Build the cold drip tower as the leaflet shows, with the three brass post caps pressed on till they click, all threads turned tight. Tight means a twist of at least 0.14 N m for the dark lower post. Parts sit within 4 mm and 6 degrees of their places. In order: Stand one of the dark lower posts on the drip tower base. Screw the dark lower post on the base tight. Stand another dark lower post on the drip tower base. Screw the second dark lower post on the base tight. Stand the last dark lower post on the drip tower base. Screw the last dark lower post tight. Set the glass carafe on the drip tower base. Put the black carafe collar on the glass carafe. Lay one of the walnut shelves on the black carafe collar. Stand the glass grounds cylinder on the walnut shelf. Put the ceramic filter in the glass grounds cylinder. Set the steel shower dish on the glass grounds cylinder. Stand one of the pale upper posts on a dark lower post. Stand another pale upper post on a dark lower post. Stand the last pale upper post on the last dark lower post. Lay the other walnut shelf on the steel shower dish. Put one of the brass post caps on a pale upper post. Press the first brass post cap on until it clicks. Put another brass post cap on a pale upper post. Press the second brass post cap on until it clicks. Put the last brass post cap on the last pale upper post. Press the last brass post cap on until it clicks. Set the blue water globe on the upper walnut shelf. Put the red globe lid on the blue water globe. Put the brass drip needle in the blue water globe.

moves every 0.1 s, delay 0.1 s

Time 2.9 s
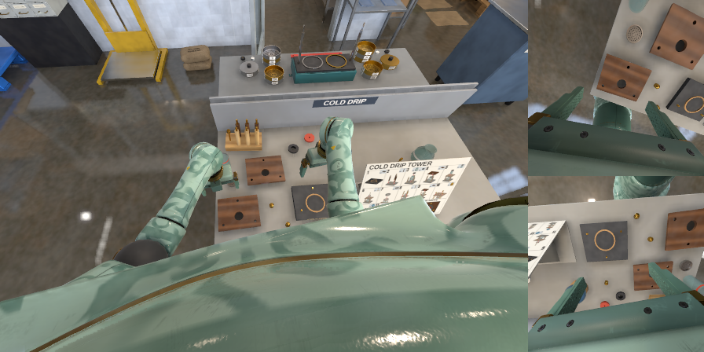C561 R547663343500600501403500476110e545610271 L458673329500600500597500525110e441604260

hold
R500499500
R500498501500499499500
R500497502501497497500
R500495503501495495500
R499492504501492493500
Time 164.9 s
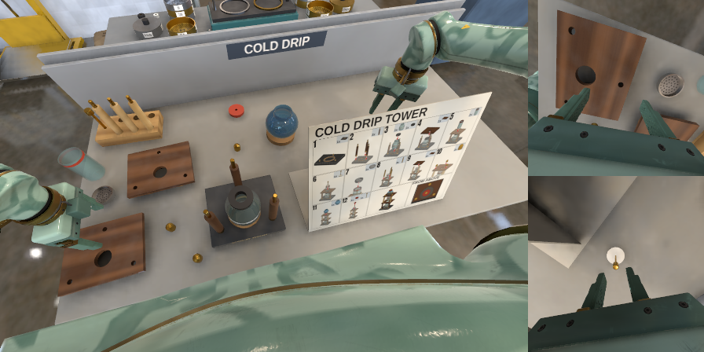C561 R585617368498600500407498537036e613539305 L396627282500600501471499596088e362537227

L496514494e500507497
L499506498
hold
hold
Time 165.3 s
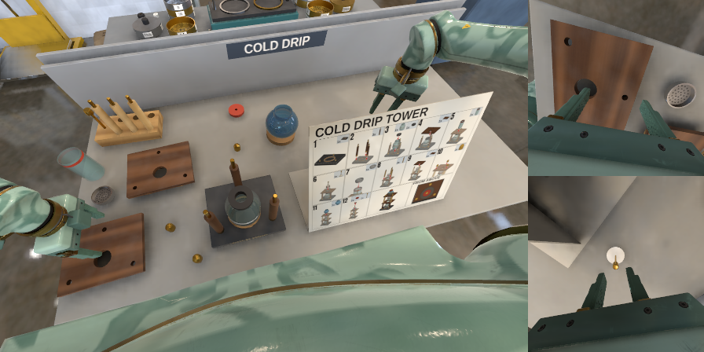C561 R585617368498600500407498537036e613539305 L394631280501600501472500596088e362539226

hold
L501507500500500501500
L501515500
L501517500
L500514500500499500460
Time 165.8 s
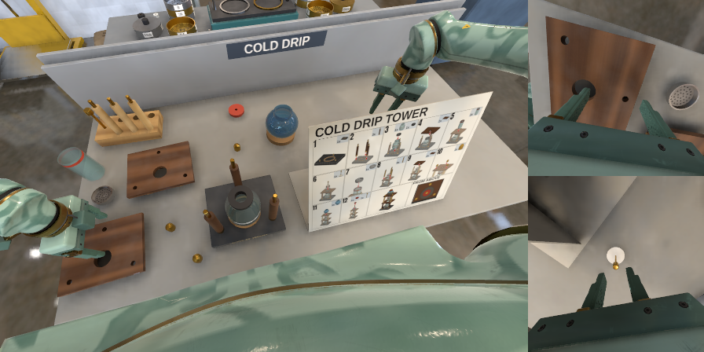C561 R585617368498600500407498537036e613539305 L395635280500600501472499596088e363540229

L500508499500499500460
L500502499500500500460
L500500499500500500490
L500499500500500500490
L500490500500500500490
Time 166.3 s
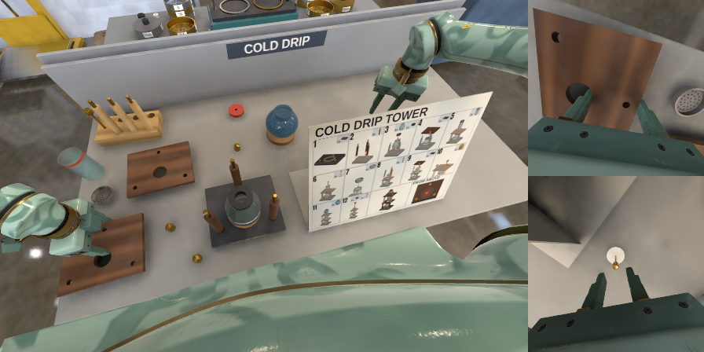C561 R585617368498600500407498537036e613539305 L395638280500600500471500596073e363541230

L501479501
L506469509
L511462519
L519460530500501500500
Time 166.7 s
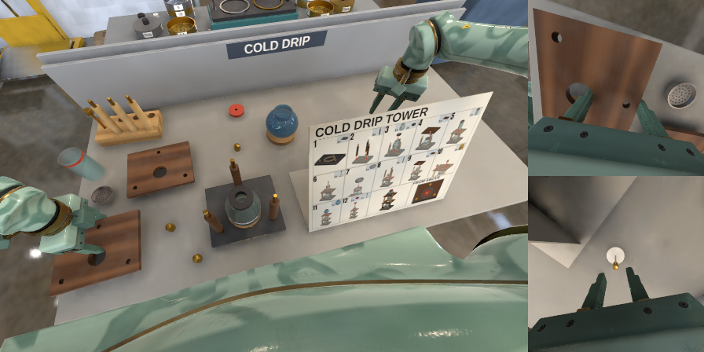C561 R585617368498600500407498537036e613539305 L396628283500600501471499596073e363538230

L527461536
L533464538500501500500e511484545
L536466537
L540467534500501500500
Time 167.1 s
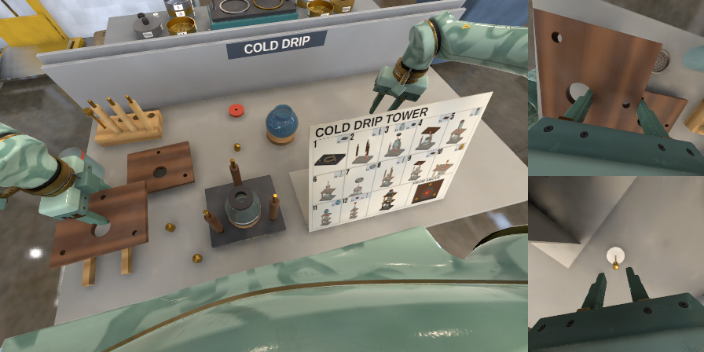C561 R585617368498600500407499537036e613539305 L408612298500600501472499596073e367532247

L544469531
L548471528500501499500
L551473523500501499500
L554475518
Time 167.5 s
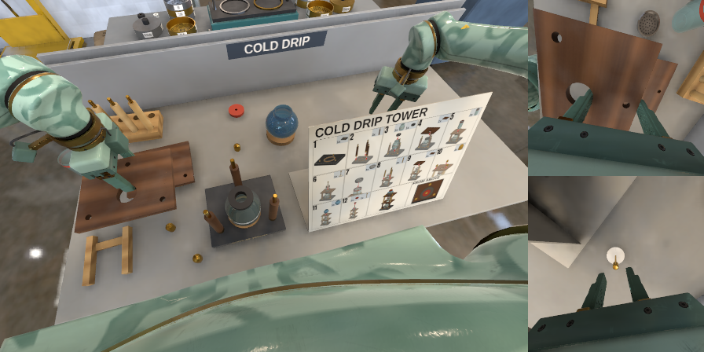C561 R585617368498600500407499537036e613539305 L428600311500600500473500596073e377526266

L556477513501502500500
L558480508
L560484502500501499500
L560489496500501499500
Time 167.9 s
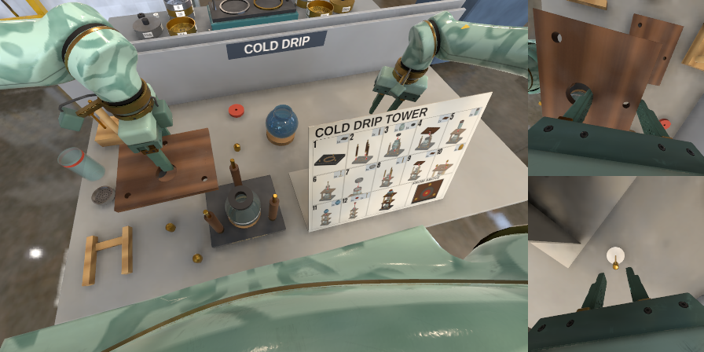C561 R585617368498600500407499537036e613539305 L452590316500600501475499597073e393522282

L559494491
L551502487500501499500
L540509486
L525513490
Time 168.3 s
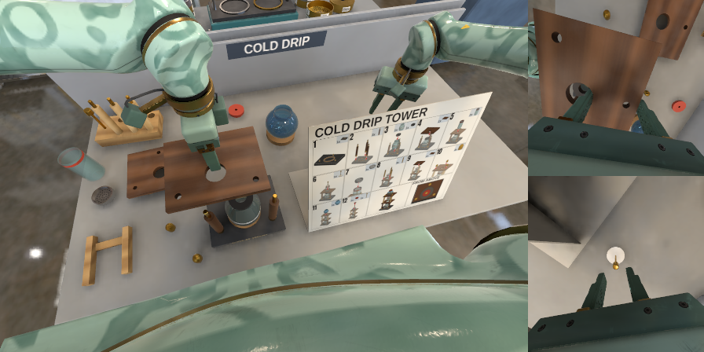C561 R585617368498600500407498537036e612539305 L476590312500600501476499597073e409524291

L512513495
L504508498
hold
hold
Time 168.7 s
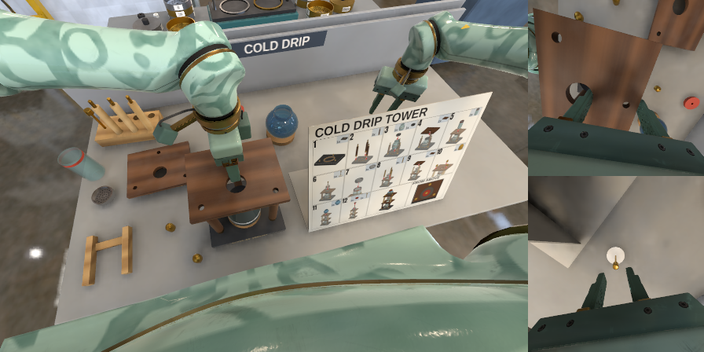C561 R585617368498600500407498537036e613539305 L481594310501600501476500597073e412526293

L499499499
hold
L500501499
L500503499
L500504500499500501500
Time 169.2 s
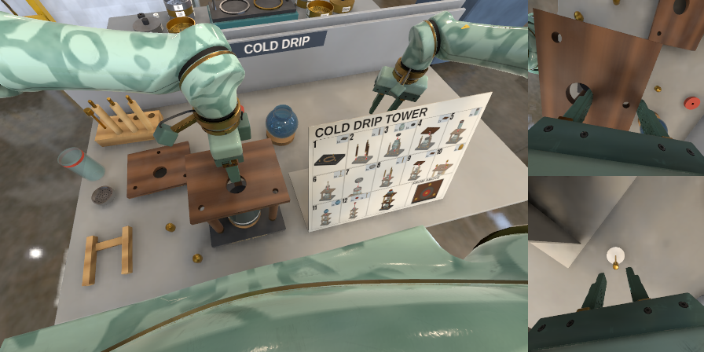C561 R585617368498600500407498537036e613539305 L481595310501600501476500597073e411527293

L499504500
L500505499
L500505499
L500504499
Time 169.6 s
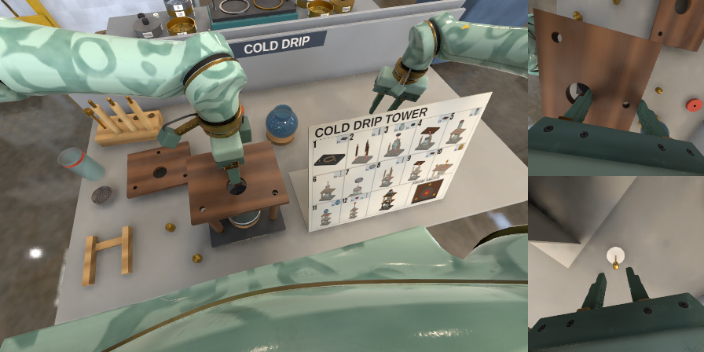C561 R585617368498600500407498537036e613539305 L481597310500600500476500597073e412528293

L500504499
L500505499
L500505499
L500504499
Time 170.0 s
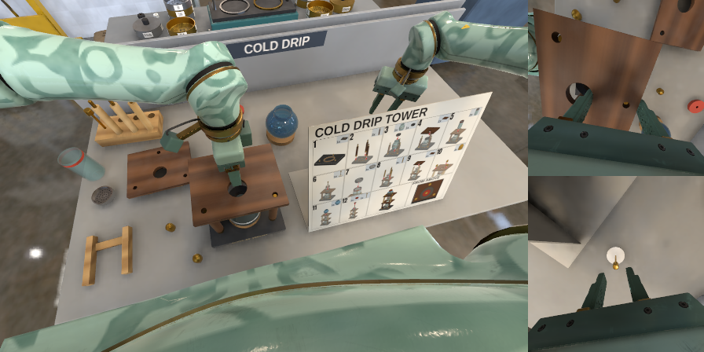C561 R585617368498600500407498537036e613539305 L481600310500600500476500597073e412530293

L500504499
L500504499
L500505499
L500505499
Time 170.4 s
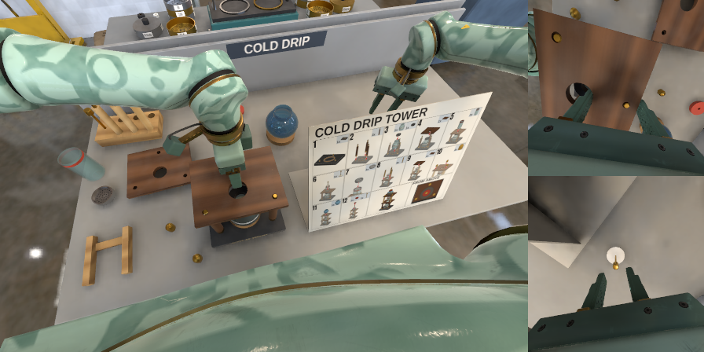C561 R585617368498600500407498537036e613539305 L481602310500600500476500597073e413531294

L500504499
L500504499
L500505499
L500505499
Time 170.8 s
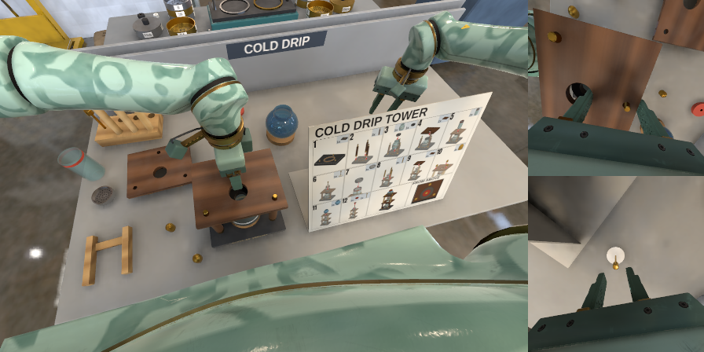C561 R585617368498600500407498537036e613539305 L481605310500600500476500597073e413533294

L500504499
hold
hold
hold
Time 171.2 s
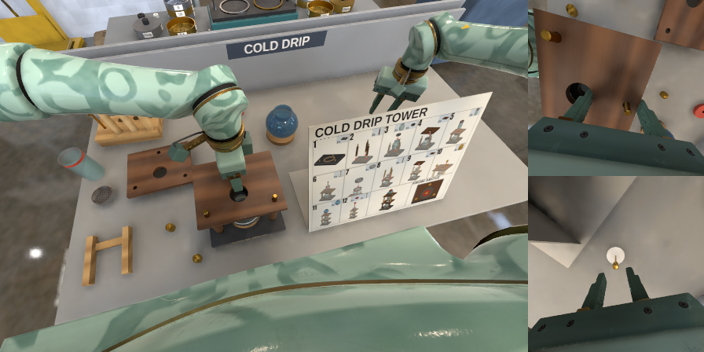C561 R585617368498600500407498537036e613539305 L481606310500600500476500597073e413534294

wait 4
L500499498500500500513
hold
hold
L500500500
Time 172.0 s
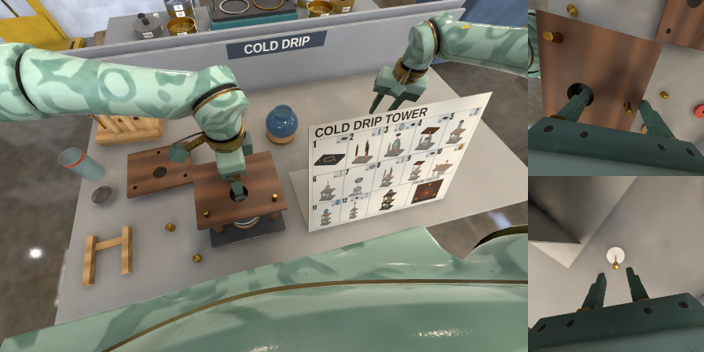C561 R585617368498600500407498537036e613539305 L481606310500600500476500597086e413533294

L500495500
L500485499
L496476500
L488471501
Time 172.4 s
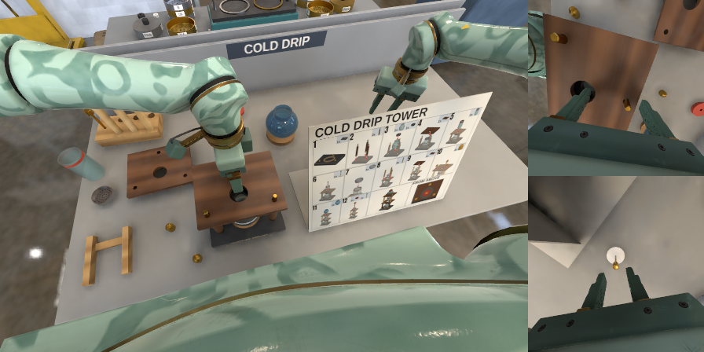C561 R585617368498600500407498537036e613539305 L480600310500600500476500597086e412530293

L475472504500500500494
L459477506
L447483508
L441488509
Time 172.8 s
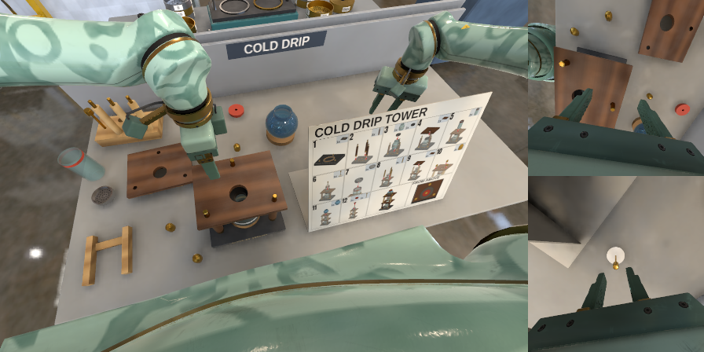C561 R585617368498600500407498537036e613539305 L464591313500600500476500597080e398523286

L439493509
L439497509
L439500510
L439502509
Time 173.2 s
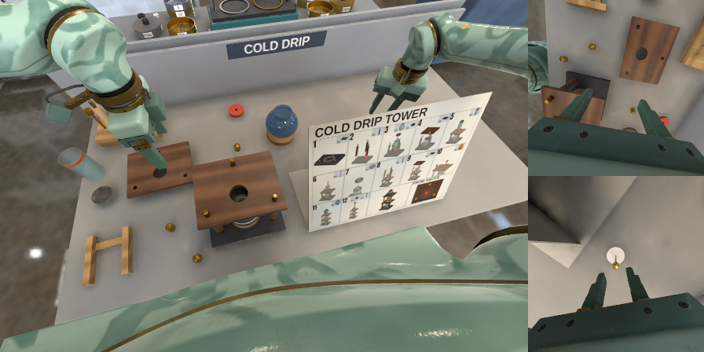C561 R585617368498600500407498537036e613539305 L438589317501600500476500597080e383521272

L439504509
L439506510500500500500
L439509510
L439510509
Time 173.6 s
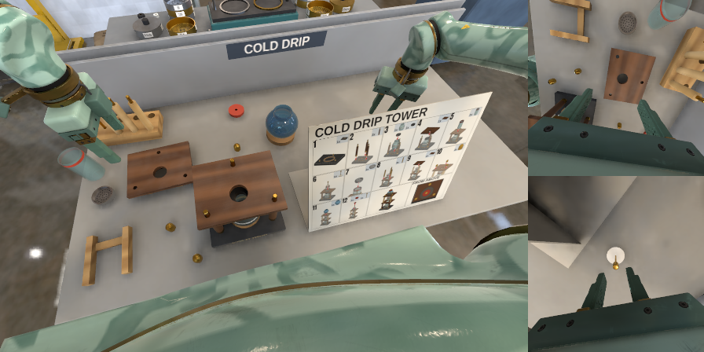C561 R585617368498600500407498537036e613539305 L412591321501600500476500597080e374523261

L440513509
L441515509
L441518509
L443521509
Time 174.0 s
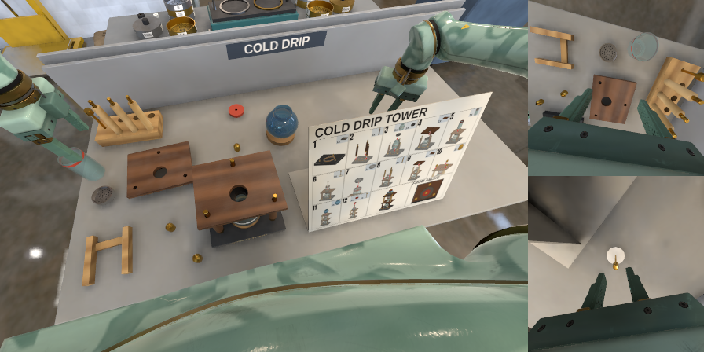C561 R585617368498600500407498537036e613539305 L386597325501600500476500597080e371527256

L449524508
L459526506
L472525504
L486521503
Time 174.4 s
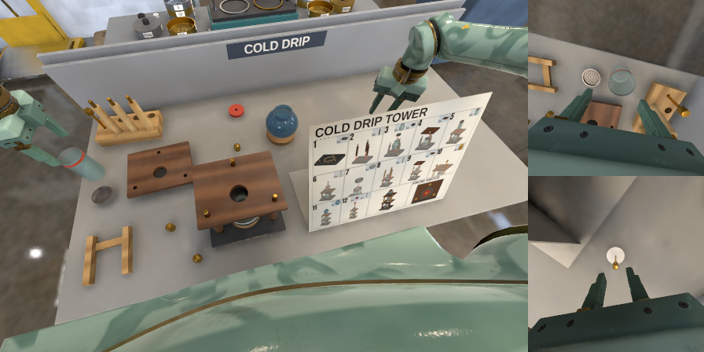C561 R585617368498600500407498537036e613539305 L368608327501600500476500597080e372533258

L495513502
L498505501
L500501500
hold
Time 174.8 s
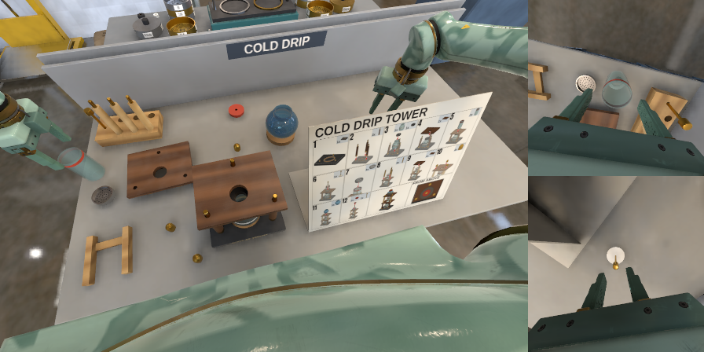C561 R585617368498600500407498537036e613539305 L367612328500600500476500597080e372535259

hold
L500506500501500500500
L500514501
L500519501
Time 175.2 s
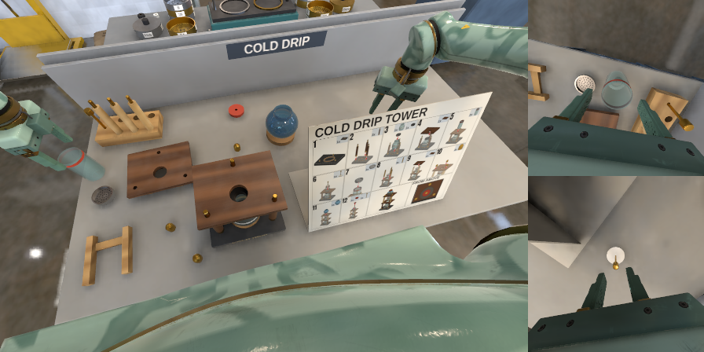C561 R585617368498600500407498537036e613539305 L367615328500600501476499597080e372536260

L501519500
L501517499
L500514499501500500471
L500508500
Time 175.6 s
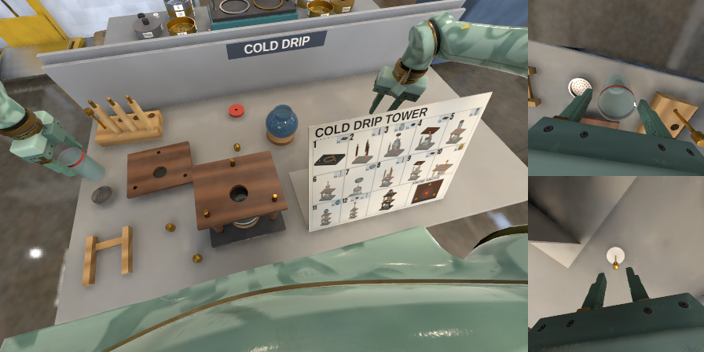C561 R585617368498600500407498537036e613539305 L367622328501600501476499597072e373540261

hold
hold
L500498500
L500489500500500500492
L502477499
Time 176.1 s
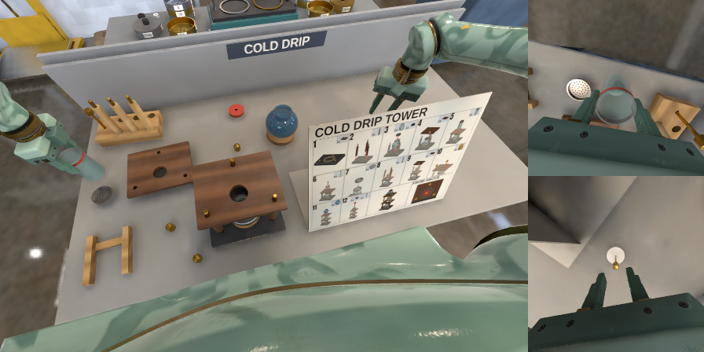C561 R585617368498600500407498537036e613539305 L367622328501600501476499597057e373540261

L512467496
L524461493
L537460489
L547462486e496476491
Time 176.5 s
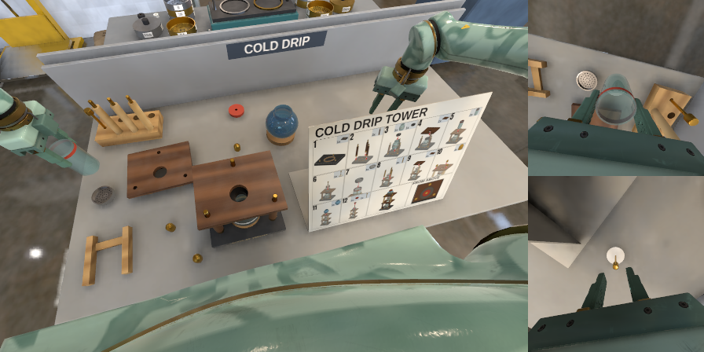C561 R585617368498600500407498537036e613539305 L374608327500600502476498597057e370531256

L552465485
L555468484
L557471484
L558473484
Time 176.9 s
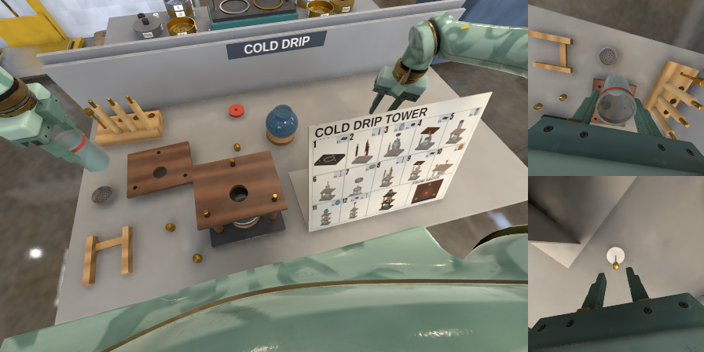C561 R585617368498600500407498537036e613539305 L396594320500600502476498597057e370523254

L559474483
L559476483
L560478483
L561480483
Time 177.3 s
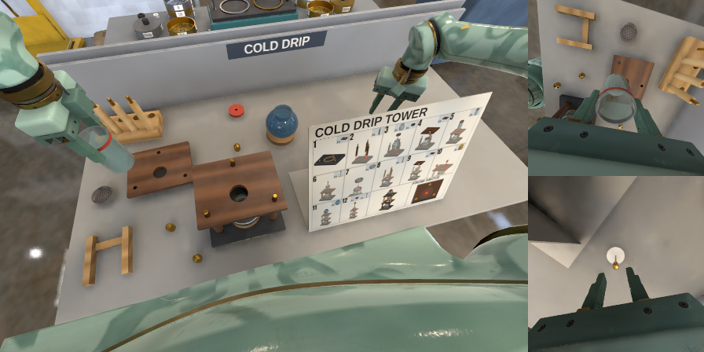C561 R585617368498600500407499537036e613539305 L421583314500600502476498597057e374518260

L562481483
L562482483
L562485482499500499500
L562487482
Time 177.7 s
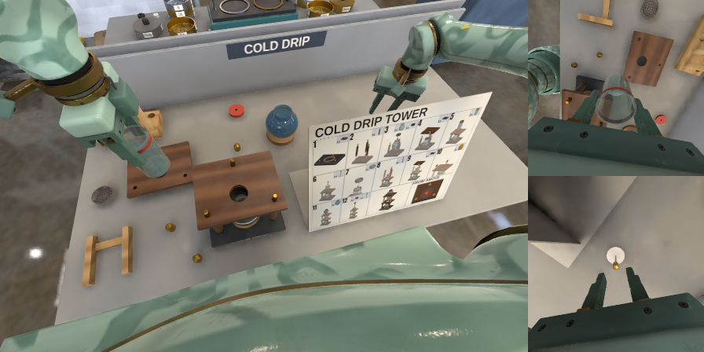C561 R585617368498600500407499537036e613539305 L447576306500600501476499597057e386514273

L563491482
L562495482
L556502484
L546508487
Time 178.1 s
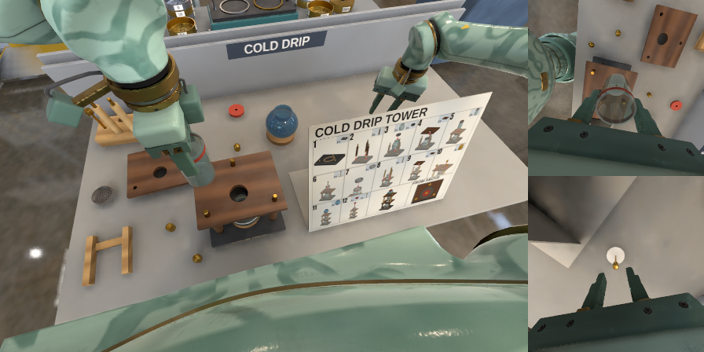C561 R585617368498600500407498537036e613539305 L473573299500600501476499597057e404512287

L530513491
L516514495
L506509497
hold
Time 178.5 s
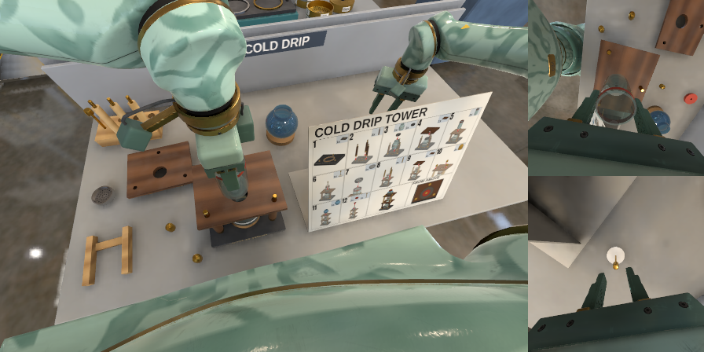C561 R585617368498600500407498537036e613539305 L484578296501600501476500597057e412515291

hold
hold
L500500500
L500502500
L500504500
